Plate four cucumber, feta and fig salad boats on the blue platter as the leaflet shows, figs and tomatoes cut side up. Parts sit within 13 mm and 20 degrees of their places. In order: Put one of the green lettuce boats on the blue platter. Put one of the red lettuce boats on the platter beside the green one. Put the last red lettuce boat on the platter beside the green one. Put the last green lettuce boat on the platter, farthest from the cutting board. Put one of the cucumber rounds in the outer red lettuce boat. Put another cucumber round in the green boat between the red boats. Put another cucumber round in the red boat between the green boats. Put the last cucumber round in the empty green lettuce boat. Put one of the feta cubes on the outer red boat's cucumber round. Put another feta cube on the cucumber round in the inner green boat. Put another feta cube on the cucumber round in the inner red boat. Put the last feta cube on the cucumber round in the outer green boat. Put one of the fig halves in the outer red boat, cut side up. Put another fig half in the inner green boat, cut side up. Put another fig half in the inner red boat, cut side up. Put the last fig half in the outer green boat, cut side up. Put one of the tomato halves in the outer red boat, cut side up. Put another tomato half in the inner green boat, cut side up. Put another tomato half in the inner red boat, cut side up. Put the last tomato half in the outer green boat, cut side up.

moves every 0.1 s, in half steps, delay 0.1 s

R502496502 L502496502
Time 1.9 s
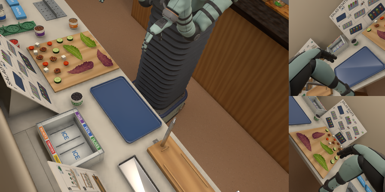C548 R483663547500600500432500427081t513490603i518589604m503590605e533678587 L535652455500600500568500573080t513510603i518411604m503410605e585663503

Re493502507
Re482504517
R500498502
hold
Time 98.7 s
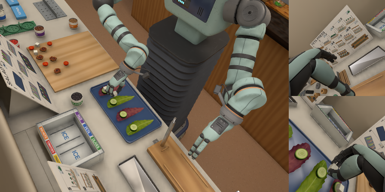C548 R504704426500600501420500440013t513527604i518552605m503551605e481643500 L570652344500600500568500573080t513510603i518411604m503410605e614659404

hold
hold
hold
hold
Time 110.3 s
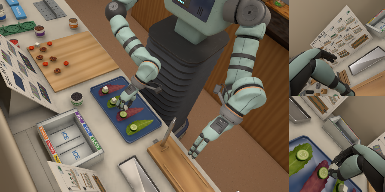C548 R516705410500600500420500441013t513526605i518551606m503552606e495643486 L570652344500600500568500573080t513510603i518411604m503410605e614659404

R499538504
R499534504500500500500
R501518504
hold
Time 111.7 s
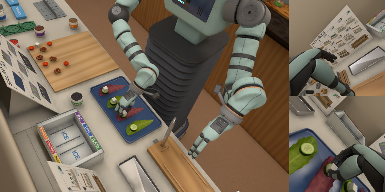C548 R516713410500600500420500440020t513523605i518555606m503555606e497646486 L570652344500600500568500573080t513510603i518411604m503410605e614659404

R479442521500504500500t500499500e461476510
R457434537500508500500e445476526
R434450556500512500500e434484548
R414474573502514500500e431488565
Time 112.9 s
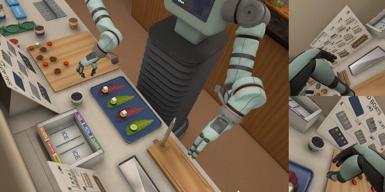C548 R466699450500600499405500470024t513521605i518558606m503558606e464634528 L570652344500600500568500573080t513510603i518411604m503410605e614659404

R405498579502522500500e483474565
R405498579502522500500e489474560
R407498579500522500500e492476558
R407496579500520502500e495476551
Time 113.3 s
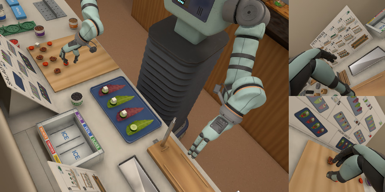C548 R445700467501600500401501486024t513521605i518558606m503558606e461627542 L570652345500600500569500573080t513510603i518411604m503410605e614659404

R408498578500520502500e499480545
R406496577500520502500e500478538
R407496579500518500500
R408496578500516500500
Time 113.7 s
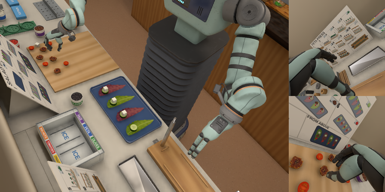C548 R426700482500600500400500500024t513521605i518558606m503558606e461624550 L570652345500600500569500573080t513510603i518411604m503410605e614658404

R412498574500514502500
R419500569500512502500
R441506551500510502500
R464510532
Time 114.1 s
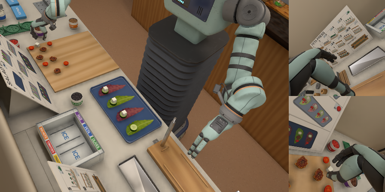C548 R406700499501600500401501511024t513521605i518558606m503558606e461622555 L570652345500600500568500573080t513510603i518411604m503410605e614658404

R484506515
hold
R502496502500502500500
hold
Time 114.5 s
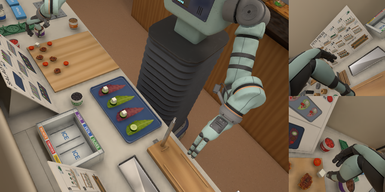C548 R401702503500600500401500513024t513521605i518558606m503558606e462623555 L570652345500600500568500573080t513510603i518411604m503410605e614658404

hold
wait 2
R504496499
R506496497
hold
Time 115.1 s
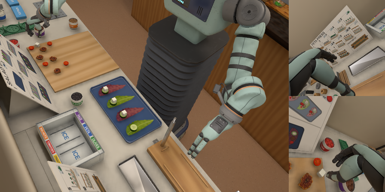C548 R401702503500600500401500514024t513521605i518558606m503558606e461623554 L570652345500600500568500573080t513510603i518411604m503410605e614658404

hold
hold
R502510502t500498500i500502500m501502500
R502528502500498500500
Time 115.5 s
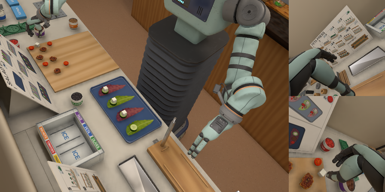C548 R401703503500600500401500514025t513521605i518558606m503558606e462624554 L570652345500600500568500573080t513510603i518411604m503410605e614658404

R502542502
R500550502500498502500e505530477
R500546500e505526477
R502532500
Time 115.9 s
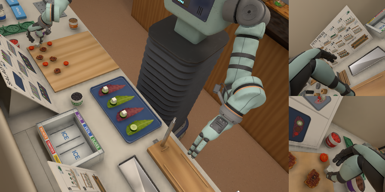C548 R401713503500600500401500513028t513519605i518560606m504560606e462628551 L570652345500600500568500573080t513510603i518411604m503410605e614658404

R502514502
hold
hold
hold
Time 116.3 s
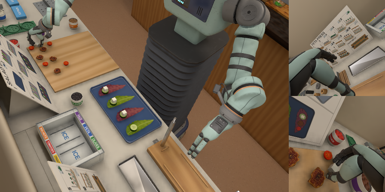C548 R401716503500600500401500513028t513519605i518560606m504560606e463631549 L570651345500600500568500573080t513510603i518411604m503410605e614659404

hold
Rt500507500i500493500m500494500
Rt500512500i500488500m500488500
Rt500505499i500496499m500498499
Rt500502499i500497499m500498499
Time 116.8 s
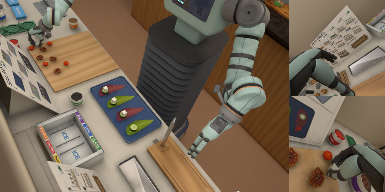C548 R401716503500600500401500513014t513526605i518552606m504552606e463631549 L570652345500600500568500573080t513510603i518411604m503410605e614659404

Rt500504499i499495499m500498499
Rt501508498i499492498m500495499
R502486500t501509498
R502466500
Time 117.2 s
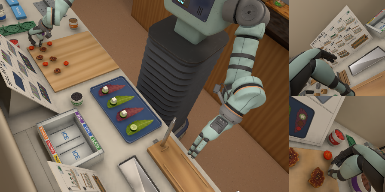C548 R401715503500600500401500513013t512526605i518551605m504551605e463631550 L570652345500600500568500573080t513510603i518411604m503410605e614659404

R513444492498498500500i500495499
R531426477498494500500
R556430455500490500500
R581456433500488498500
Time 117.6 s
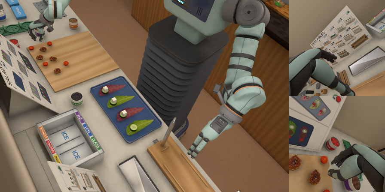C548 R405703499499600499400499509012t512526605i518551606m504551605e462625554 L570651345500600500568500573080t513510603i518411604m503410605e614659404

R593480421502486498500e494496473
R599490415502484498500e496510462
R601496414500484500500e500522458
R601498416500484500500e501524449
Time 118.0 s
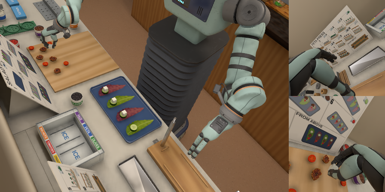C548 R426699481500600500400500498012t512526605i518551606m504551605e461623550 L570652344500600500568500573080t513510603i518411604m503410605e614658404

R601498418500482498500e502524443
R599496417500480498500
R599496417500480500500
R599496419500482500500
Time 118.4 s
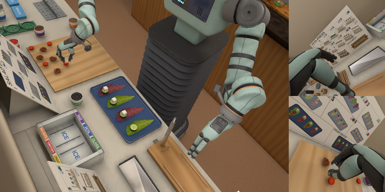C548 R451699460500600500402500482012t512526605i518551606m504551605e462631534 L570652345500600500568500573080t513510603i518411604m503410605e614659404

R599498419500480500500
R599498419500480498500e525522422
R597496419498480498500e530518417
R597496419498480500500e538518416
